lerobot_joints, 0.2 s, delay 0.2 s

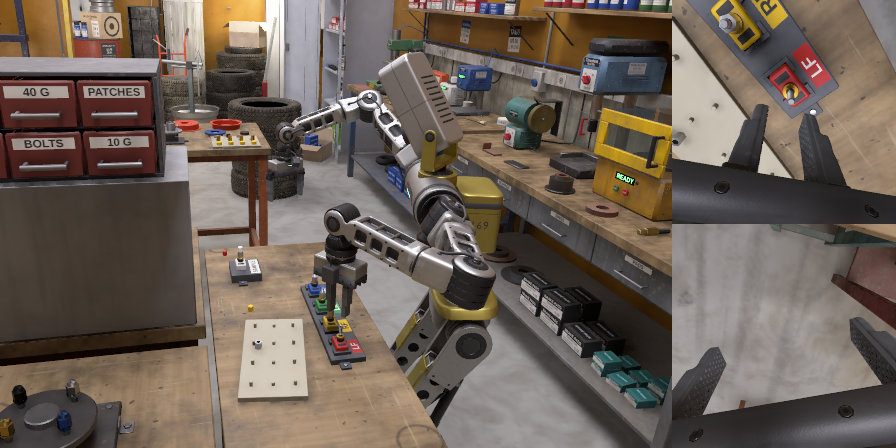R joints -41 136 26 87 -53 70 -114, 478 -355 132, 0 0 -100, 75 66 0, 110. L joints 118 93 -105 129 -83 101 -90, 293 368 116, 0 0 -100, -80 60 0, 29. Torso joints 396. Base. Camera 307 1503 757, 0 -93 -36, -100 -1 4
{"right_j1.pos": -41.2, "right_j2.pos": 136.4, "right_j3.pos": 26.0, "right_j4.pos": 86.6, "right_j5.pos": -53.1, "right_j6.pos": 70.5, "right_j7.pos": -114.4, "right_grip.pos": 100, "left_j1.pos": 118.2, "left_j2.pos": 93.1, "left_j3.pos": -105.0, "left_j4.pos": 129.0, "left_j5.pos": -83.0, "left_j6.pos": 101.0, "left_j7.pos": -90.0, "left_grip.pos": 26, "t1.pos": 395.9, "forward.pos": 0.0, "left.pos": 0.0, "turn_left.pos": 0.0}

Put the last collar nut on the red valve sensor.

{"right_j1.pos": -41.3, "right_j2.pos": 136.4, "right_j3.pos": 26.0, "right_j4.pos": 86.6, "right_j5.pos": -53.1, "right_j6.pos": 70.4, "right_j7.pos": -114.4, "right_grip.pos": 100, "left_j1.pos": 119.4, "left_j2.pos": 77.7, "left_j3.pos": -115.5, "left_j4.pos": 111.2, "left_j5.pos": -83.2, "left_j6.pos": 91.1, "left_j7.pos": -79.0, "left_grip.pos": 26, "t1.pos": 396.7, "forward.pos": 0.0, "left.pos": 0.0, "turn_left.pos": 0.0}
